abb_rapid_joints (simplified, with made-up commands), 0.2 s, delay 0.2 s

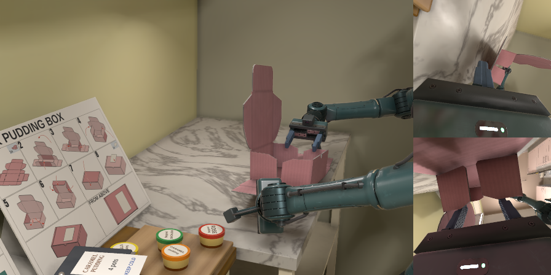R joints 35 51 -47 92 135 -60 94, 455 -133 81, 3 97 -25, -100 3 0, 70. L joints 46 79 -70 95 152 -45 -4, 454 298 57, 35 -81 -47, 19 -43 88, 0. Torso joints 367. Base. Camera 189 1359 549, 34 -90 -29, -93 -36 1
T_ROB_R: MoveAbsJ [34.7,51.4,-46.9,91.6,134.7,-59.6,94.0], v10, fine, tool0;
T_ROB_R: g_MoveTo 70.0;
T_ROB_L: MoveAbsJ [45.9,78.6,-69.8,95.0,151.5,-45.3,-3.9], v10, fine, tool0;
T_ROB_L: g_MoveTo 0.0;
Set_torso [366.6];
Set_base [0.0,0.0,0.0];

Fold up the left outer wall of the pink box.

T_ROB_R: MoveAbsJ [34.4,51.4,-47.1,91.2,134.2,-59.6,93.2], v30, fine, tool0;
T_ROB_R: g_MoveTo 70.2;
T_ROB_L: MoveAbsJ [45.3,75.5,-70.7,92.1,148.1,-44.9,-3.6], v100, fine, tool0;
T_ROB_L: g_MoveTo 0.2;
